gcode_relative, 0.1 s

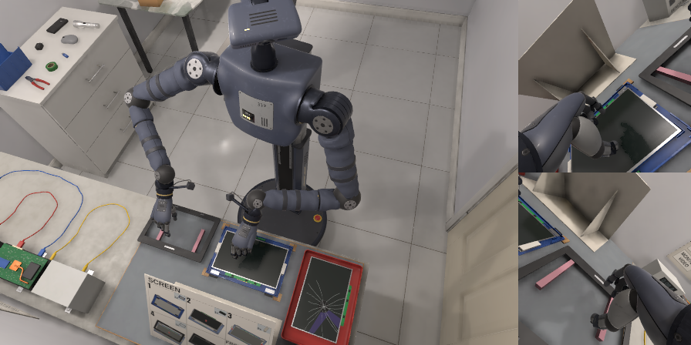R 488 -210 74, 14 3 -99, 93 35 14, 38, tips 15 10 124, 15 83 125, 6 44 74, -10 40 66, -20 34 61. L 432 80 73, 14 2 -99, -99 -3 -15, 38, tips 15 -10 125, 15 -83 125, 6 -44 75, -10 -40 66, -20 -35 61. Base. Camera 705 428 1283, -42 -32 -85, -50 86 -8

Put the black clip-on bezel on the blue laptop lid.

T1 G91 G1 X2.3 Y-23.5 Z0.5 A-0.5 B0.6 C-1.6 S38.0
T2 G91 G1 X2.3 Y-20.6 Z0.3 A0.3 B1.1 C1.6 S37.9
